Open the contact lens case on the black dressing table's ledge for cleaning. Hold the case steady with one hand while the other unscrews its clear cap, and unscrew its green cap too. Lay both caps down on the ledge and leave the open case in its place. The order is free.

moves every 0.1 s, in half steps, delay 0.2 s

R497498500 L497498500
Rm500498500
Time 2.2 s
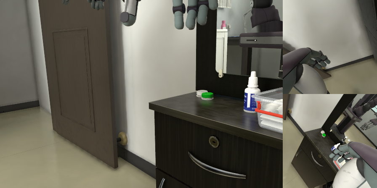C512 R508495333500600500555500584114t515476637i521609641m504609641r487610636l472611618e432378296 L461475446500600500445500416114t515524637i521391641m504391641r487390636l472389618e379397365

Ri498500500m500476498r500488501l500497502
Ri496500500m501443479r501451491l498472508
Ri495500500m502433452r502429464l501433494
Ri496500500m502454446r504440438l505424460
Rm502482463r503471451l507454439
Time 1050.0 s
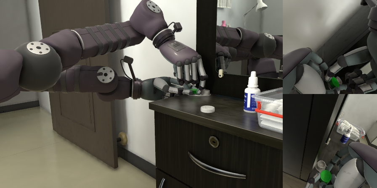C512 R537538431523597513557497418016t515519639i516563640m507535567r491535559l478535552e448513381 L536539433582512445444500417012t516478639i515440640m507462565r491463558l477464552e388524412

R495494493500486500500
R495494493501488499500
R496496496
hold
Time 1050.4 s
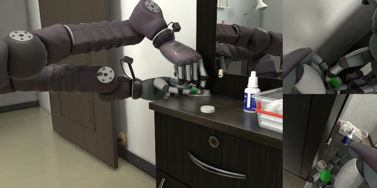C512 R536538431521597514563498422015t516519639i516563640m507535567r491535559l478535552e437506386 L536539433582512444444500417012t516478639i515440640m507462565r491463558l477464552e388524412

hold
hold
hold
hold
Ri500501500m500500505r500498505l500498504
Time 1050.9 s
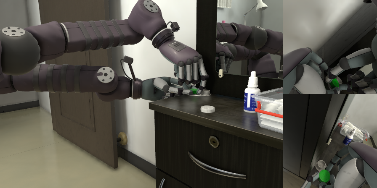C512 R536538431521597515564498423015t516519639i516563640m507535567r491535559l478535552e435505387 L536539433582512445444500417012t516478639i515440640m507462565r491463558l477464552e388524412

R496500499500502500500m500499508r500497507l500498505
Ri500502501m500499508r500498508l500498506
R496500499500504500500m500500506l500499505
Ri499501501
hold
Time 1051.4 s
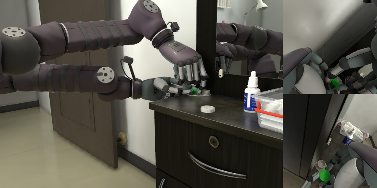C512 R536538431522597515563498422015t515519639i516564640m507534576r491533567l478532559e435506386 L536539433582512445444500417012t515478639i515440640m507462565r491463558l477464552e388524412

Ri499502500
Rt499504500i499496500m500500502r500499502l500500502
Ri500496500
Rt500504501r500500502
Rt500500501i501500500
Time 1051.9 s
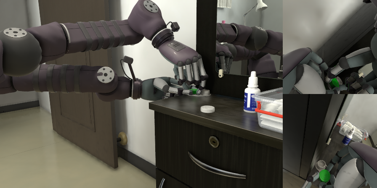C512 R536538431522596514562498422015t515520639i515564640m507535578r491532568l478532561e436506386 L536539433582512444444500417012t515478639i515440640m507462565r491463558l477464552e388524412

Rt501507499i501494498m500501499r500501499l500500499
Rt501514496i501487495m500500496r500500496l500500497
Rt501519495i501483494r500500496
Rt501512497i501489496m500500496r500500496l500500497
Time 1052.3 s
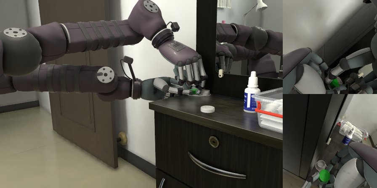C512 R536538431522597514562498422012t515521640i516561640m507535579r491533569l478532562e436506386 L536540433582512444444500417012t515478639i515440640m507462565r491463558l477464552e388524412

Rt501509498i501491497m500500496r500501496l500501497
Rt501507499i501493499m500500496l500501497
Rt501506499i501494499m500500496r500501497l500501497
Rt501508499m500500496r500501497l500501497
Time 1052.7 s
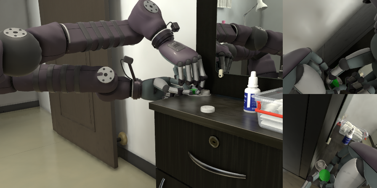C512 R536538431522597514562498422011t515522639i515560639m507535574r491533565l478532558e436506386 L536539433582512444444500417012t515478639i515440640m507462565r491463558l477464552e388524412

Rt501510498i501492497m500500496r500501497
Rt501512497i501490496m500501497r500501497l500501497
Rt501514497i501488496r500501497l499501498
Rt501508498i500493498m500502498r500501498l499501498
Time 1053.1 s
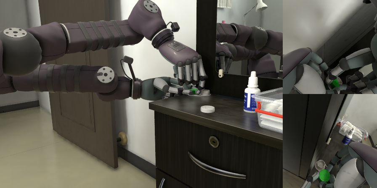C512 R536538431522597514562498422011t515522639i516560640m507535569r491534561l478534555e436506386 L536539433582512445444500417012t515478639i515440640m507462565r491463558l477464552e388524412

Rt501506499i500494499r500502499l499501499 Li502519492
Rt501507498i500493498
Rt501510498i501492497
Rt501512498i501490497
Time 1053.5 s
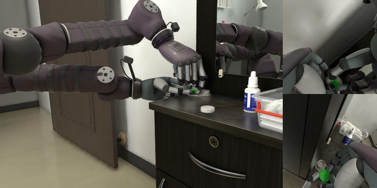C512 R536538431522597514562498422012t515522639i515560640m507537566r491536558l477535552e436506386 L536539433582512445444500417012t515478639i515440640m507462565r491463558l477464552e388524412

Rt501510498i501492498
R497498500500498500500t502513498i501489497 L497496497500498500500t502473493i504527488m500500501r500501500l500501500
Rt502516496i501486495 L498496496500496500500t503466489i505532483
R500500500500496500500t502515497i501487496 L498496496500494500500t503465489i505533483
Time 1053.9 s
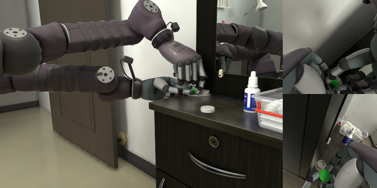C512 R536538431522597514562498422012t515522639i516560640m507537566r491537558l477535552e436506386 L536539433582512445444500417012t515479639i515440640m507462565r491463558l477464552e388524412

R500500500500496500500 L497496497500492500500i505534483
R500500500500494500500t502518496i502483494 L499496499500490500500m500500499r500499500
R500500500500494500500t502521494i502480492 L499496499500490500500
R500500503500494500500t503524493i503476490 L497498500500490500500
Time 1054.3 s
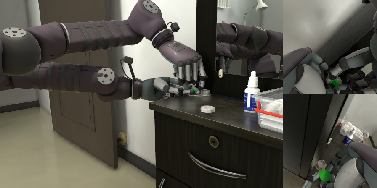C512 R536538431521597514564497423012t515522639i515561640m507537566r491537558l477535552e435506386 L536540433584512447446500416011t515478639i516440640m507462566r491464558l477465552e389520411

R501500501500494500500t503527491i503473488 L497496500500490500500
Rt504530490i504470486 L499496501500492500500
Rt504532489i505469485 L499496501
hold
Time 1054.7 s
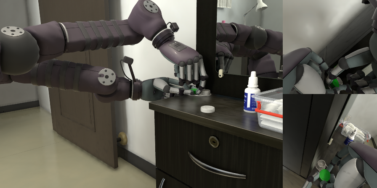C512 R537538431521597515566497425011t514523639i513560639m507537566r491537558l477535552e434505387 L536539433587512452451500413011t515478640i516440640m507462565r491463558l477465552e390515407

hold
L499496501501498499500
hold
hold
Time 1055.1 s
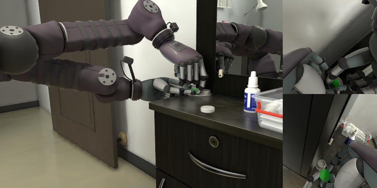C512 R536538431521597515567497425010t515523639i515560640m507537566r491537558l477535552e434505387 L536539433587512453452500412012t515478640i516441640m507462565r491463558l477465552e390514407

hold
Rt504537485i505465481 Lt505459485i505538478
Rt505542482i506461477 Lt506455481i506542474
Ri506460477 Lt505454480i506543473e500508503
Rt505542482
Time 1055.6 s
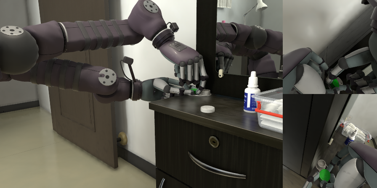C512 R536538431520597515567497425010t515524639i515560639m507537566r491537558l477535552e434505387 L536539433587512453453500412011t515478639i515440640m507462565r491463558l477465552e390514407

Lt505455481e500514506
hold
hold
Le504512498
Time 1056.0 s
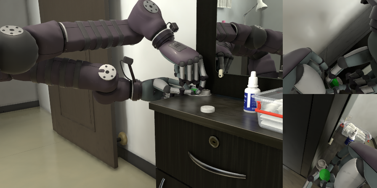C512 R536538431521597515567497425010t515524639i515560639m507537566r491537558l477535552e434505387 L536539433587512453453500412010t515476639i515439640m507462565r491463558l477465552e390515407

hold
R501500501 Le507512493
R501500501500498500500 L499496504500498500500e507508493
R501500501500496500500 L499496504500494500500e509508490
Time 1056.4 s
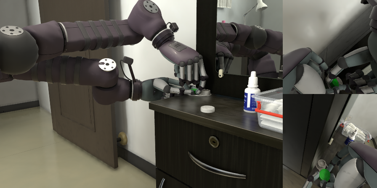C512 R536538431521597515567497425010t515524639i515560639m507537566r491537558l477535552e434505387 L536539433587512453453500412010t515476639i515439640m507462565r491463558l477465552e390516408

R501500501500494500500 L499496504500492500500
R503500503501494499500 L499496504501492499500
R503500503501492499500 L499496504501490499500
L499496504500490500500
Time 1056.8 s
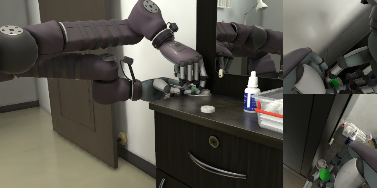C512 R536538431520597515568497427010t516524639i515561639m507537566r491537558l477535552e434505387 L536539433588512455455500411010t515476639i515439640m507462565r491463558l477465552e390516407

R503500503501492499500 L499496507500490500500
R504500504500492500500 L499496507500490500500
L499498507501490499500
hold
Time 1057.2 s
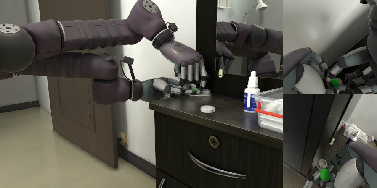C512 R536538431520597516570497429009t516525639i514561639m507537566r491537558l477535552e432504388 L536539433590512458458500409010t515476639i515439640m507462565r491463558l477465552e390515407

R503500503501496499500
hold
hold
hold
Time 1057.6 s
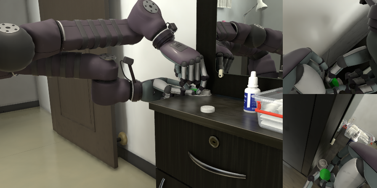C512 R536538431519597516571497430010t516525639i514561639m507537566r491537558l477535552e432503388 L536539432591512460459500409010t515476639i515439640m507462565r491463558l477465552e390515407

hold
R504500504501496499500t503546478i508454472 L499496510500494500500t507452478i508548468
R504500504501494499500t503547477i508453471 L498496509500492500500t507450476i508549466
R504500504501492499500 L498496509500490500500
R504500504501490499500i509452471 L498496509501490499500
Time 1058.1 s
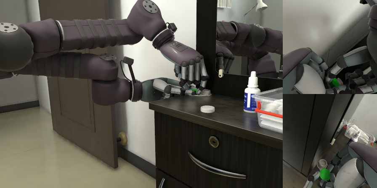C512 R536538431519597516572497430009t516525639i514561639m507537566r491537558l477535552e431503388 L536539432591512460459500409010t515476639i515439640m507462565r491463558l477465552e390514407

R507500504501490499500 L499496510501488499500
R509500502501490499500t507543479 Lt508454478i509552465
R507498501501490499500 L499496510500488500500
Lt507456480i509554465
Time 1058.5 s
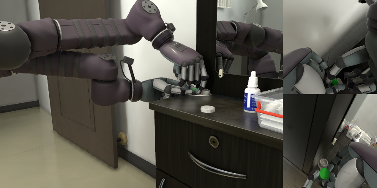C512 R536539432519597517574497433007t513528638i514562638m507537566r491537558l477535552e430502388 L536539432592513462462500407009t514473638i515436640m507462565r491463558l477465552e390513407

R504498498500494500500 L496496507
Rt510541479i507458475 Lt504461481i509556467
R501496501t511541479i507459476
Rt511542478 L496496502500498497500
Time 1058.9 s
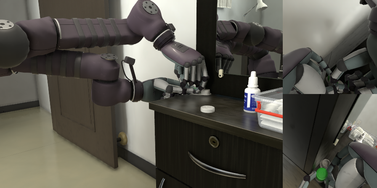C512 R537539432518597518577498436000t510533636i516553636m507537566r491537558l477535552e429501388 L537539434593513467466500406007t517470638i514432639m507462565r491463558l477465552e391513405

Rt511543477i507457473 L496496502
Ri508456472 Li510557466
Rt512543477 L496496502500500500500i509557466
R503498500t512542477i508456473 Li510558465
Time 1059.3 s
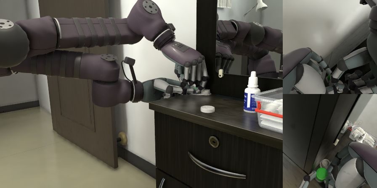C512 R537539432517597518578498437000t510534637i516554637m507537566r491537558l477535552e429501388 L537539434594512468468500405007t517470638i514432639m507462565r491463558l477465552e391513406

Rt512541478i507458475
Rt512540479i507459476 Lt503461482
Rt512538481i507460478
Rt512537482i506461479
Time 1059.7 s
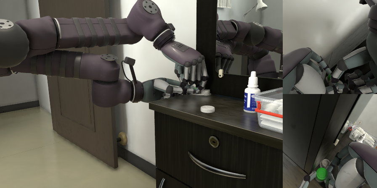C512 R537539432517597518578498437000t510535637i515554638m507537566r491537558l477535552e429501388 L537539434594512468468500405007t517470638i514432639m507462565r491463558l477465552e391512405

Rt512536483i506462480 Lt504461481
Rt512535484i506464481
R501498501t511529488i504471486 Lt504462482i509556469
Rt505514496i502487495 Lt503468487i508551475l500499499
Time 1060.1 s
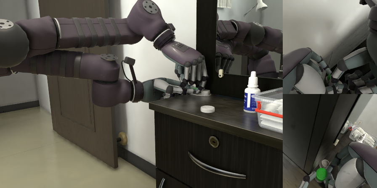C512 R537539432518597518578497437000t511532638i515552639m507537566r491537558l477535552e429501388 L537539434594512468468500405007t515469638i514431639m507462565r491463558l477465552e391512405

R499498501t500501500i500502500 Lt502475491i507546481r500500499
Rt500499499i500504499 Lt501482494i505540485
R497498500t500498499i500505500 Lt501485495i505536488
Rt502492500i500508500m500499505r500498504l501498503 Lt501485495i504532488
Rt504491501i499510501m500499507r500498506l501497506 L497498494i501527489
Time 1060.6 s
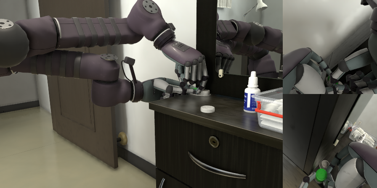C512 R537539432518597518578497437002t510529638i516555640m507537566r491537558l477535552e429501388 L537539434594512468468500405009t515472639i514434640m507462565r491463557l477464551e391512405

Rt506492502i500510502m500500508r500498506l501497508 Lt501482495i500525490r500500501
Rt506496502i500508502m499499510r500497509l500498508 Li502523491
Rt503507500i501496500m500499506r500498506l500500504 Lt501481495i501522491
Rt500516497i501488497m500499500r500499500l500501499
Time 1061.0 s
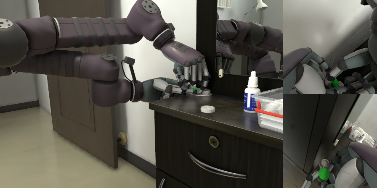C512 R537539432518597518578498437015t515520639i515563640m507536573r491534564l478532559e428501388 L537539434594512468468500405012t515477640i517439640m507462565r491463557l477464551e391512406

Rt500520495i502485495m500500496l500500497 Li502521492
Rt500515496m500500496l500500497 Lt501482496
Rt501515497i502488496m500500496r500501497l500501497
Rt501513497i501489497m500500496r500501497l500501497
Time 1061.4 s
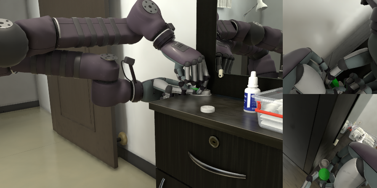C512 R537539432518597518578498437010t516524639i515561640m507535576r491533566l478532560e428501388 L537539434594512468468500405012t515478640i515439640m507462565r491463558l477464551e391512406

Rt501509498i501493498m500500498r500500498l500500499
R499496499t500502499i500498499m500500502r500499501l500499501
R497496500t500498500i500501500r500499503l500499502
R496496499t500497500i500503500r500500502
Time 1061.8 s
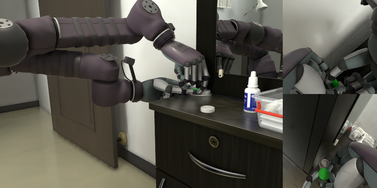C512 R537539432518597518578498437009t516524639i515561640m507535571r491534563l478533556e428501388 L537539434594512468468500405012t515478640i514439640m507462565r491463558l477464551e391512406

Rt500498500r500500501
R496496499
hold
hold
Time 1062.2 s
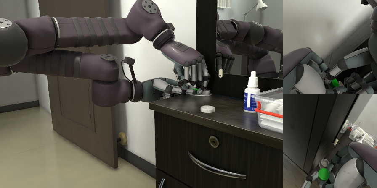C512 R536539432518597518578498437014t516521639i515563640m507535574r491533565l478532558e428501388 L537539434594512468468500405012t515478640i514440640m507462565r491463558l477464551e391512406

R497492500
R497488500
R497484497
R497480497
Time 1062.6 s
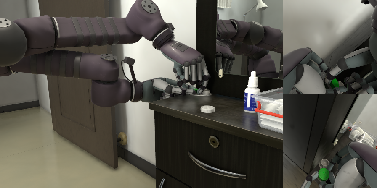C512 R536538432518597518578498437014t515521639i515564640m507535574r491533565l478532558e428501389 L537539434594512468468500405012t515478640i514440640m507462565r491463558l477464551e391512406

R496478496
R494478497t500493500i500505500m500500503r500500502l500500502
R494478497t500492500i500506500m500500504r500500503l500500503
R496478499m500500504r500500504l500500503
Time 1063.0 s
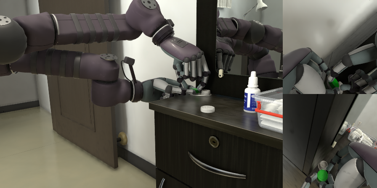C512 R536535431518597518578498437016t515519639i515565640m507535575r491533566l478532559e428499388 L537539434594512468468500405012t515478640i514440640m507462565r491463558l477464551e390512406

R496478499i500503501m500500503l500500502
R497478497
R497482497l500500501
R496484499m500500501
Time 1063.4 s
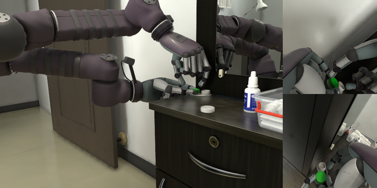C512 R536532431518597518578498437025t515513639i515571640m507535579r491533570l478532562e428498387 L537539434594512468468500405012t515478640i514440640m507462565r491463558l477464551e390512406

hold
hold
Lt500481495i503519492
hold
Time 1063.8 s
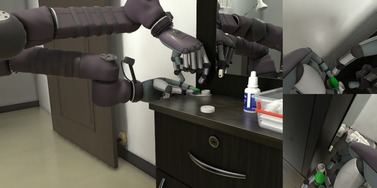C512 R535530431518597518578498437026t515513639i515571641m507535580r491533570l478532563e428497387 L537539434594512468468500405012t515478640i514440640m507462565r491463558l477464551e390512406

hold
R497498497500504500500 L491498495500498500500i503519493
R494498495499506501500 L485498489e487492523
R491500495499510501500 L479498484500496500500e480486531
